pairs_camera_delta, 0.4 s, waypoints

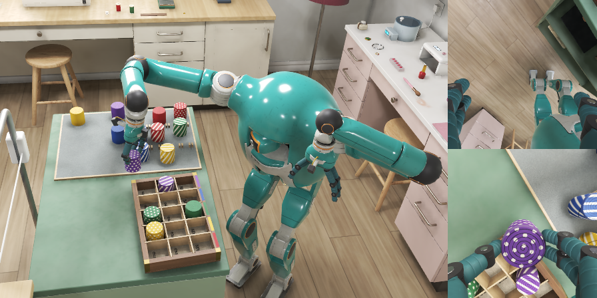R -314 21 1677, -19 72 66, 32 -59 74, 47, tips 0 -32 145, 12 32 147, -12 32 147. L 270 107 1473, -6 77 64, -83 -39 40, 126, tips 0 75 145, 12 -74 147, -12 -74 147. Base. Camera 1242, 6 -78 -63

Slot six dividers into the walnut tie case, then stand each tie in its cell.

R: position x=+48 y=+42 z=-29 rotation rx=+0.0 ry=-2.4 rz=-2.0 grip=-14 thumb thumb_x=+0 thumb_y=+16 thumb_z=-4 index index_x=+0 index_y=-12 index_z=-3 middle middle_x=+0 middle_y=-12 middle_z=-3 | L: position x=+0 y=+0 z=+0 rotation rx=+0.0 ry=+0.0 rz=+0.0
